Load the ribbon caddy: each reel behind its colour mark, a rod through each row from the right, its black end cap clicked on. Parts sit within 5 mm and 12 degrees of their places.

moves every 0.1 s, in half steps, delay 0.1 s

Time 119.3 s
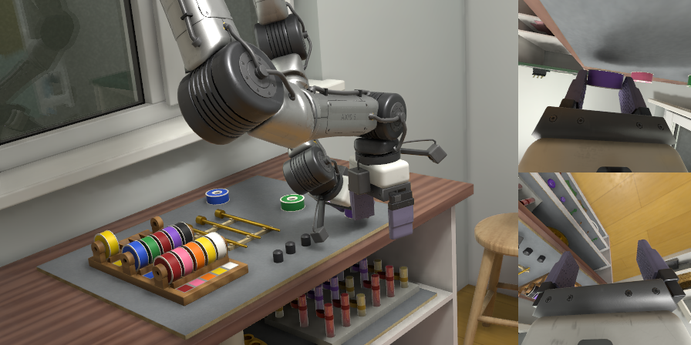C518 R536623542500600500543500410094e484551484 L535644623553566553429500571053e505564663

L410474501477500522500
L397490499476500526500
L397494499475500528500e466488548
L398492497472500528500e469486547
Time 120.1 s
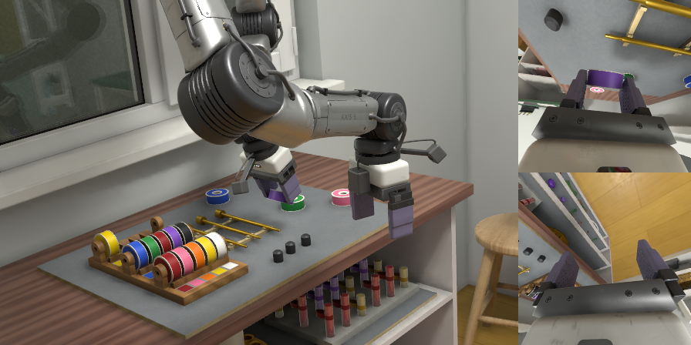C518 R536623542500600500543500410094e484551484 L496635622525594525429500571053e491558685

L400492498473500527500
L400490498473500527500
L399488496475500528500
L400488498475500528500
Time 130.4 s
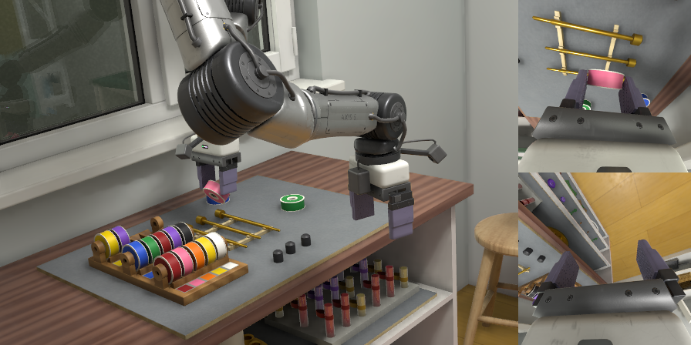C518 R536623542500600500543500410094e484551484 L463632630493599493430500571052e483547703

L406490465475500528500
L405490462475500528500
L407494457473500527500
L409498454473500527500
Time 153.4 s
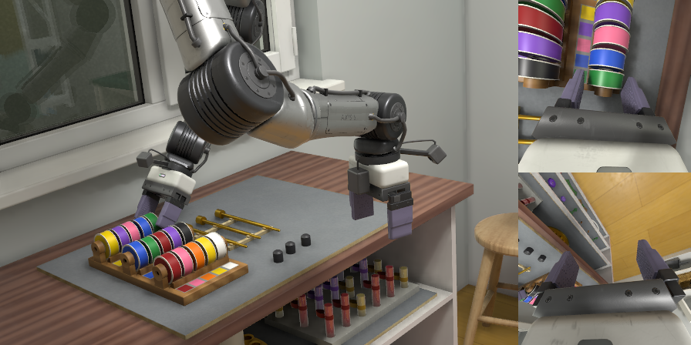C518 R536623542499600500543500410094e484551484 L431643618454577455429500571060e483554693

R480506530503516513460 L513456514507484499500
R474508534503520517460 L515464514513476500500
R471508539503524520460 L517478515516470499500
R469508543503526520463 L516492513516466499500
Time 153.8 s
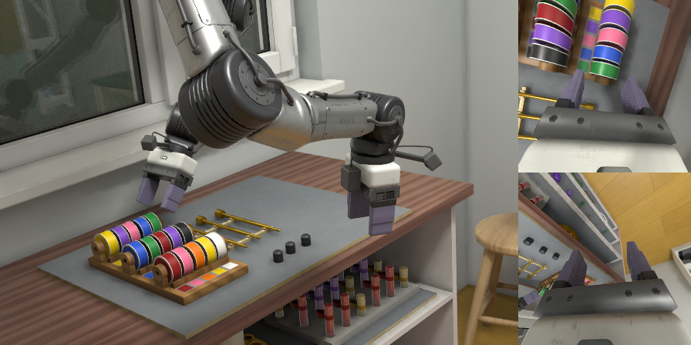C518 R531625548489599503530506405061e484554489 L434634621460580455421495561060e478548701

R469508543503526520500 L513498514516466499500
R469508543503526520500 L512500511518466500500
R469508543503526520500 L512500508518466500500
R469508543503526520500 L511502510516466499500
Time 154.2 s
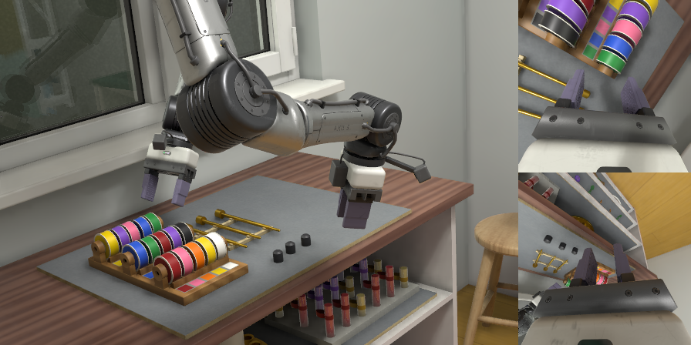C518 R525626556477597508512511401030e482558496 L437634624470585456410490541060e467543705

R471508544505524521500 L512502513517466497500
R473508544505524521500 L510504512519466498500
R473508544502526521500 L511504510518466500500
R473508544502526521500 L511504510516466499470
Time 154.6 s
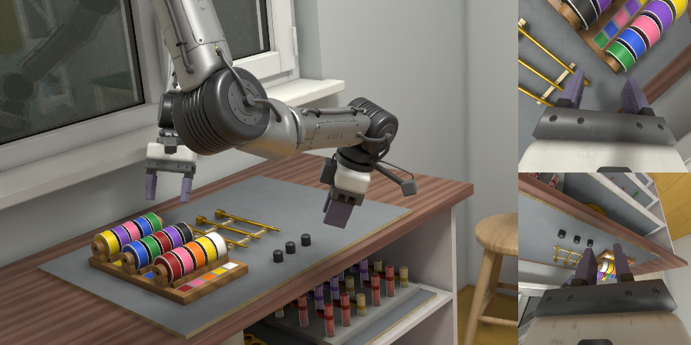C518 R518628567463591517489514402029e480561504 L439635626482591462402486512060e454538704

R473508544503526520500 L510506512516468499500
R473506544504526518500 L506508510518466500500
R473506544505526521500e488508528 L509508509519466498500
R473506544505526521500 L509508509519466498500
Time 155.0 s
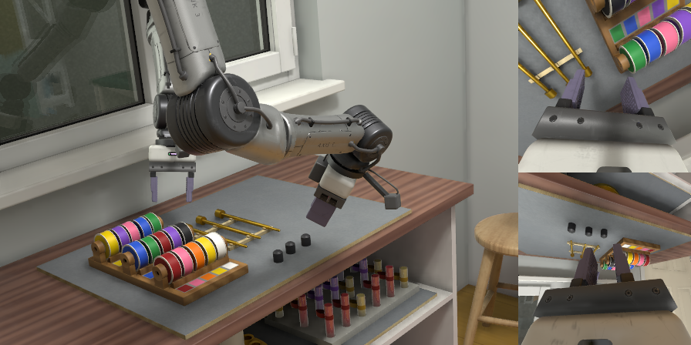C518 R512630577454585527468513406029e476564511 L441636629490595471402486485054e443535701

R475508544503524520500 L509510509516468499500
R475508545503524520500 L506510510516468499500
R475506545503526520500 L506510510518466500500
R475506545503526520500 L504512509518466500500
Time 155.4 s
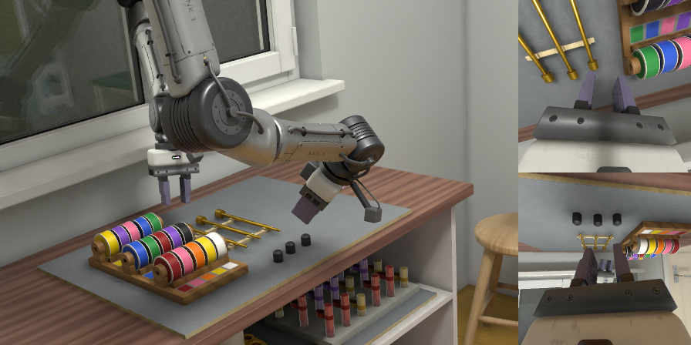C518 R507631586448576539449509414029e474565518 L443638631497598481409489461030e433532694

R475506545503526520500 L505514507518468500500
R478512543504524518500 L504516509518468500500
R480520535503520515500 L504518506516470499500
R484526523503514513500 L502522505514476498500
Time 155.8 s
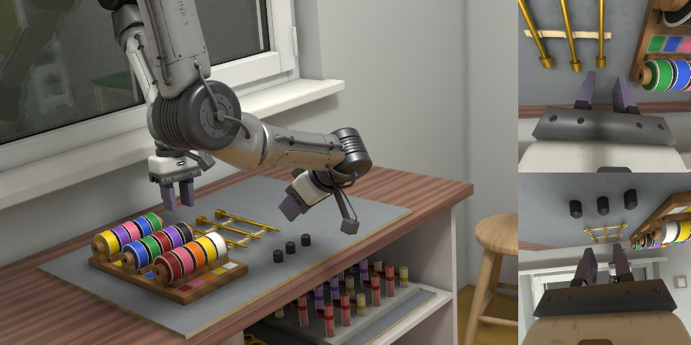C518 R501634595446567551433503425029e469567525 L444641633499600494421495439030e425531684

R489530512501508507500 L503526504510482498500
R494530504501504503500 L504528502504488500500
R498520499 L502522501
R498512499 L502514501
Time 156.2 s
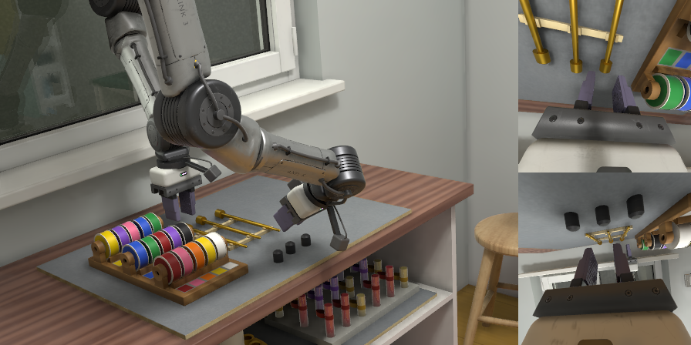C518 R499639598446564554429500429029e469567530 L444646633500600499429500430030e422533676

hold
hold
hold
R497516496 L500512500
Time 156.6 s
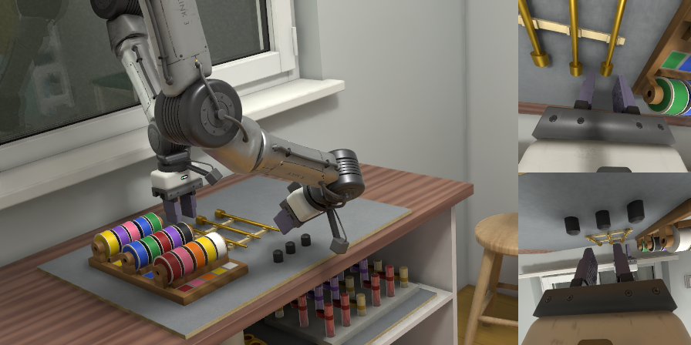C518 R499641598446564554429500429029e469567531 L445648633500600500429500429030e423535675

R495530493 L500522500
R495538493 L501526498
R497536496 L500524500
R497530501 L500520500
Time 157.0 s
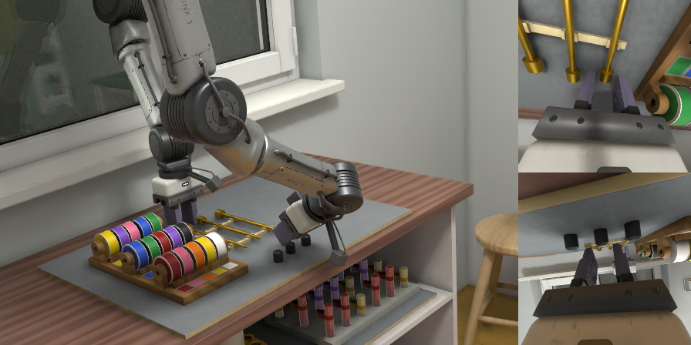C518 R498647596446564554429500429029e471567532 L445652633500600499429500430030e424537674

R500520500 L502514501
hold
hold
R500500500
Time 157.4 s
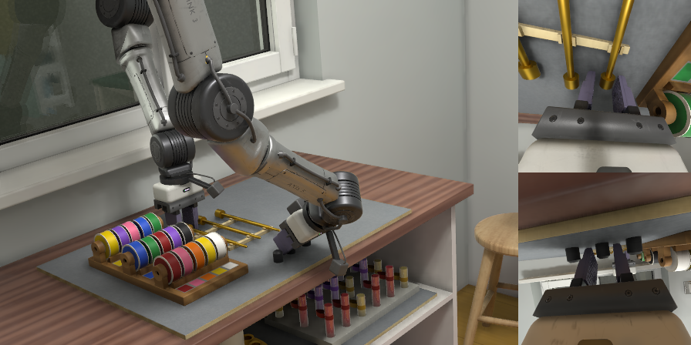C518 R498650596446564554429500429029e474566536 L445655633500600500429500430030e426539672

R500502500500500500481 L500500500501500498479
L500500500
hold
hold
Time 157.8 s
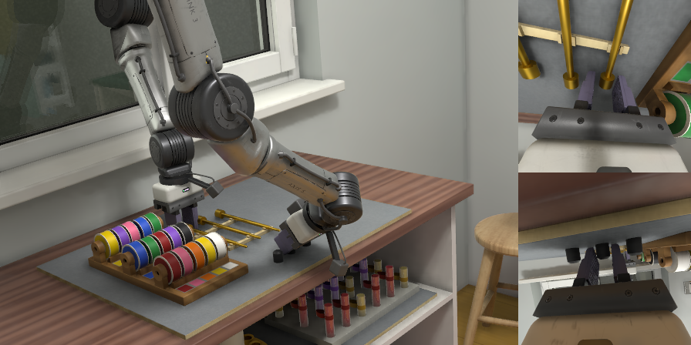C518 R498651596446564554429500429019e474566536 L445655633501600500429500430030e425539672

hold
hold
hold
hold
hold
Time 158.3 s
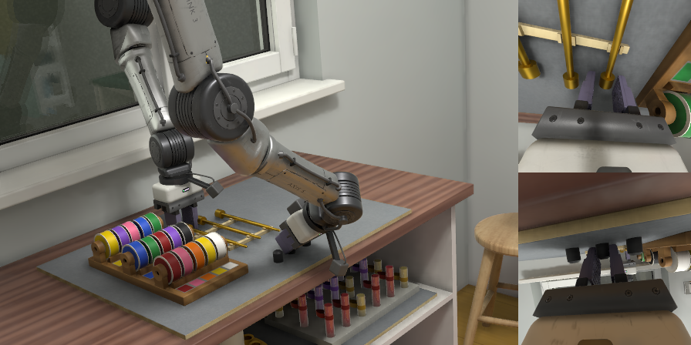C518 R498651596446564554429500429018e474566536 L445655633501600500429500430028e425539672

hold
hold
hold
R500490500 L500492500
R500474500 L500480500
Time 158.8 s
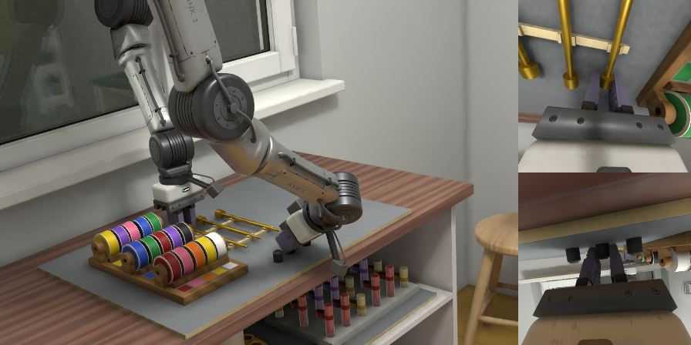C518 R498651596446564554429500429018e474566536 L445655633501600500429500430018e425539672

R492454498499498497500 L503466504500504500500
R479434498502496492500 L508454506500510500500e500478540
R459436497504492484500 L513456514500518500500e510482550
R439456496508488475500 L520472519500526500500e520494548
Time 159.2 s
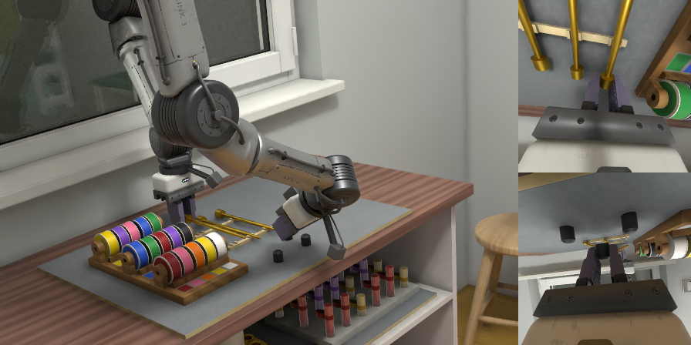C518 R496641596447566554430502428018e466567529 L446648634500600500427500432018e424535676

R428474495509484469500 L523490521500532500500e529504544
R427484494509482469500 L524498519500532500500e534508540
R428488495509482469500 L523500521500532500500e535506536
R431490494509484469500 L523500521500532500500
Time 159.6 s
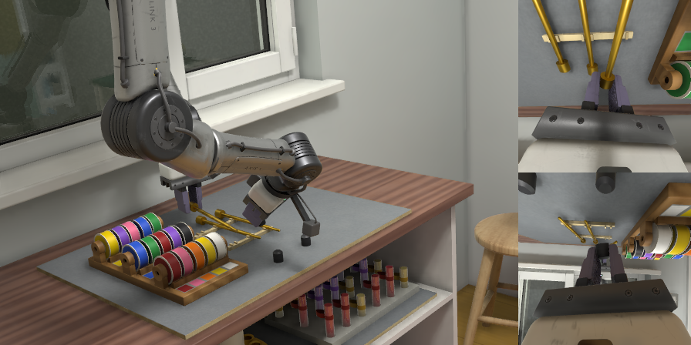C518 R482634595456573552441520422018e450566518 L450644638500600501414501449018e429535686

R429488493508484466500 L523500521498532499500
R431488494508484466500e445480458 L521500520497530501500
R428488495509484469500 L521500520500530500500
R431490494509484469500 L521500520500532500500
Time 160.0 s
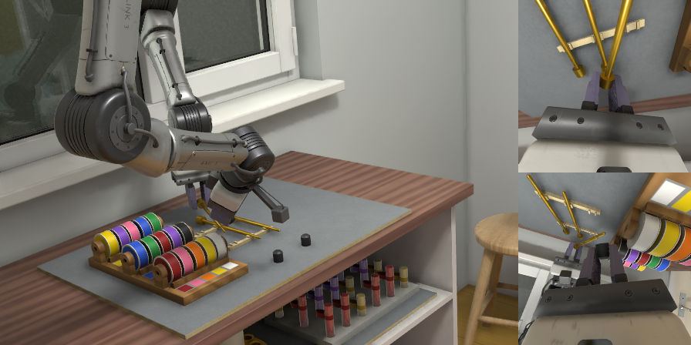C518 R467632593468579552458538417018e437562509 L455644643500600500404500471018e437536694

R429492493507482468500 L520502519500532500500
R429494493507482468500 L521502520500532500500
R430496491509484469500 L522500518500532500500
R429496490509484469500 L521500520498530499500
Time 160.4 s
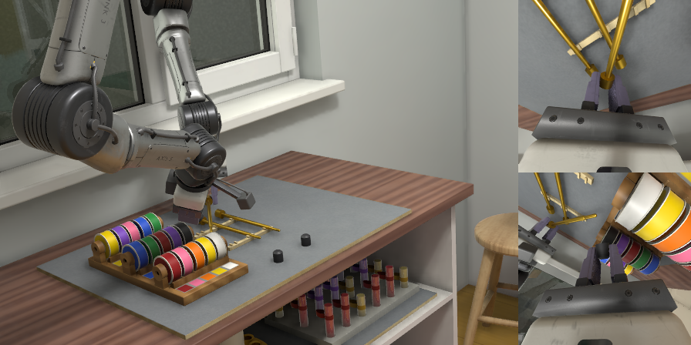C518 R454630592479582554477549416018e426557502 L458645647500600500400500491018e445537699

R429498490507484468500 L521500520498530499500
R428498492507484468500 L521500520499532502500
R429500490509484469500 L522500518499532502500
R429504489509484469500 L521500520500532500500
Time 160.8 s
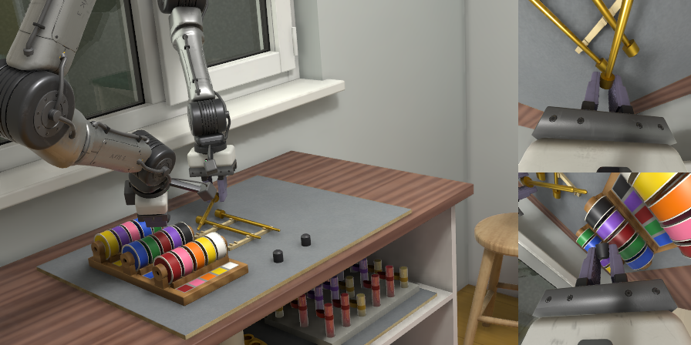C518 R437630590493581558503558419018e416550497 L463645651500600500402500518018e454537705

R429506489507484468500 L521500520500532500500
R429506489507484468500 L521500520500532500500
R429506489508484466500 L523500521500530500500
R429506489507484468500 L521500520500530500500
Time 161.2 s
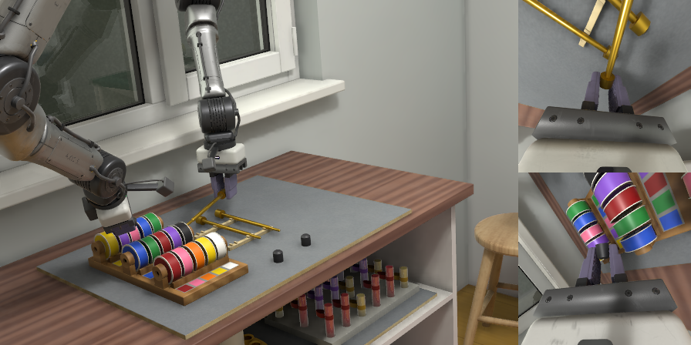C518 R422631587505578563527560424018e406543496 L468645656500600500409500541018e462537709

R429508490507484468500 L521500520500532500500
R431512490507482468500 L523502521500532500500
R435524496508484471500 L519502516499528502500
R446544504506488476500 L509502509499524502500
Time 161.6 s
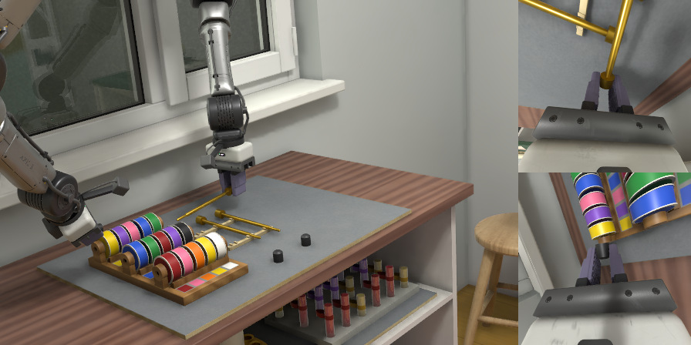C518 R407633584514571569550555433018e395536501 L473645660500600500421500561018e470536712

R462552512504492484500 L499502497500516500500
R483548516 L487504486500508500500
R498538513 L483504480
R503526508 L485502486
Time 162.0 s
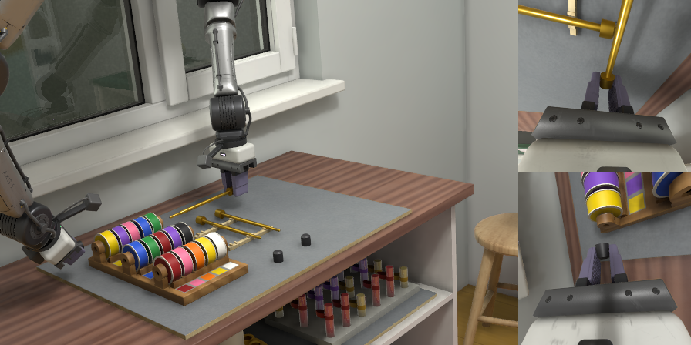C518 R398642586519566572561550438018e394539514 L473646660500600500429500570018e472537712

R502514505 L490500493
R499506502
hold
hold
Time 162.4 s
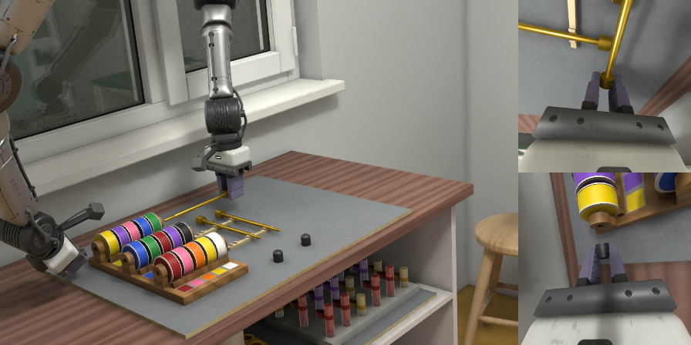C518 R399646587519567572561550438018e396542518 L471646658500600500429500571018e471538711

R500500500501500498500 L492500494
L485500486
L480500481
L480500481
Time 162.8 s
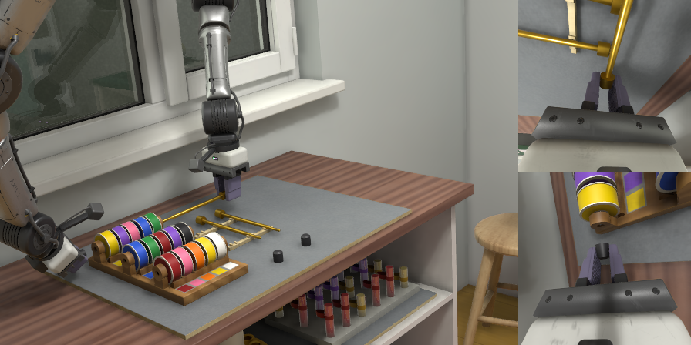C518 R398646587519566573561550438018e396542518 L469646656500600500429500571018e470539710

L477498479
L474498476
L469500468
L463500463
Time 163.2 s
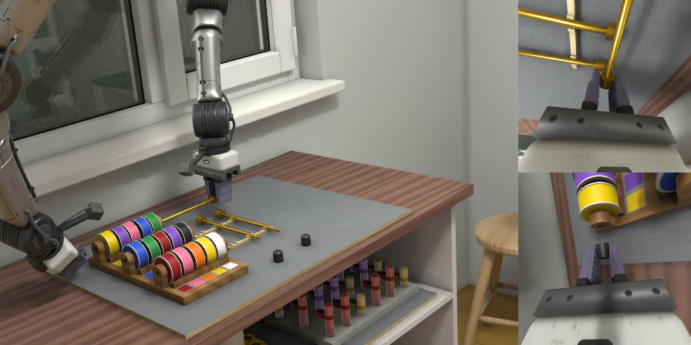C518 R398646587519566573561550438018e396542518 L464646651500600500429500571018e466540707

L458498458
L458498458
L460500459
L459500461
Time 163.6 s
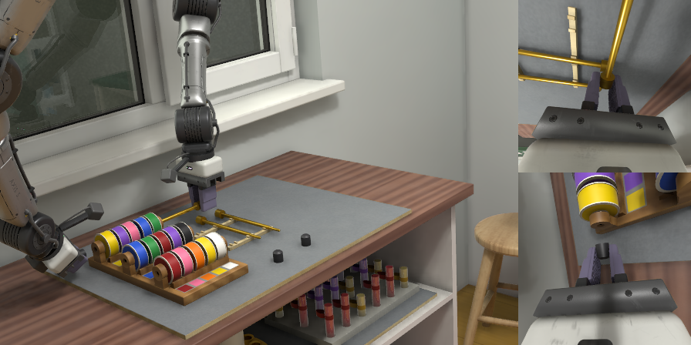C518 R398646587519566573561550438018e396542518 L455646642500600500429500571018e460543702

L459500461
L459500461
L465500467
L473498473
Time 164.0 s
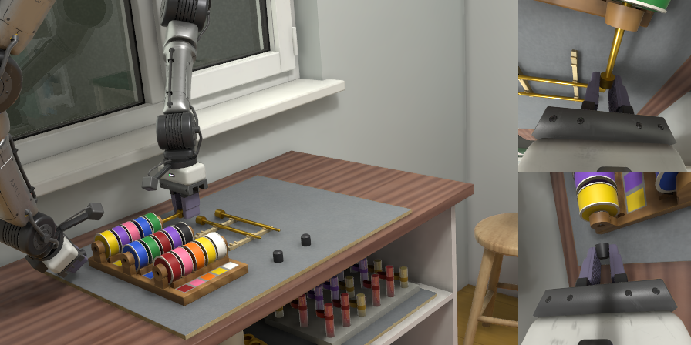C518 R399646587519566573561550438018e396542518 L447646634500600500429500571018e454545695

R506500505 L477498479
R511500510 L479500480
R513500514 L478500477
R512500513 L478498477
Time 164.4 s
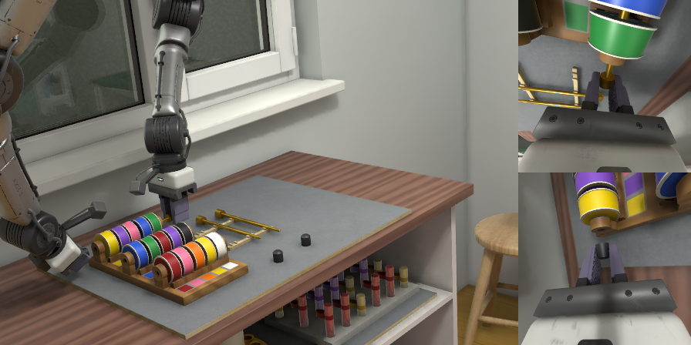C518 R400646588519566573561550438018e396542518 L442646630500600500429500570018e450546691

R511500510 L481498484
R511500510 L486500488
R512502511 L491500491
R513500514 L489498490
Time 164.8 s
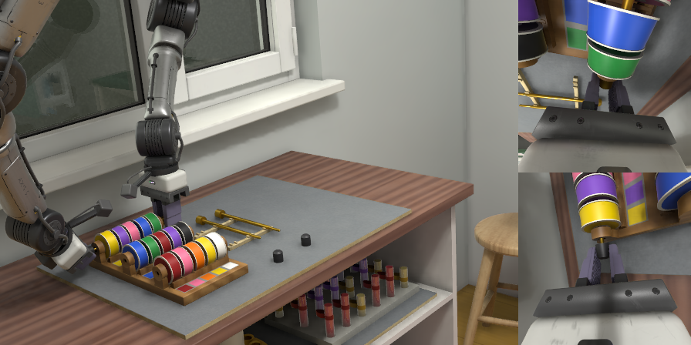C518 R402646591519566572561550438018e397543519 L438646626500600500429500571018e447547687

R512500511 L491498491
R517498515 L488498487
R521498520 L485498486497500501500
R522498523 L483498485
